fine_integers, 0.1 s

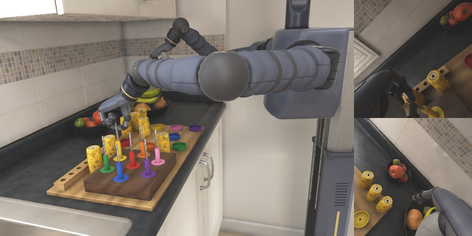R 544 -284 246, 0 0 -100, 100 0 0, 96, tips 15 -12 123, 23 106 124, 6 106 125, -10 40 66, -21 39 60. L 627 168 141, 10 0 -99, -97 24 -10, 0, tips 17 -37 106, 19 -53 108, 7 -45 65, -10 -41 58, -22 -41 53. Base. Camera 353 971 437, 9 -95 -31, -100 -8 -6
54415,-28374,24640,-22212,-22214,5,9600,1510,-1230,12299,2321,10555,12428,589,10632,12533,-985,4008,6612,-2100,3892,5973,62738,16776,14072,-18874,24089,-928,0,1733,-3679,10619,1934,-5332,10807,652,-4466,6459,-1020,-4114,5776,-2152,-4102,5258,0,0,0

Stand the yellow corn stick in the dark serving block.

54509,-27986,24023,-22217,-22221,-13,9238,1510,-430,12399,2321,9455,12528,589,9832,12533,-1043,3980,6629,-2072,3892,5953,62775,16870,13556,-18876,24085,-930,0,1834,-3991,10423,1985,-4977,10613,652,-4415,6496,-1000,-4103,5796,-2098,-4098,5260,14,0,2
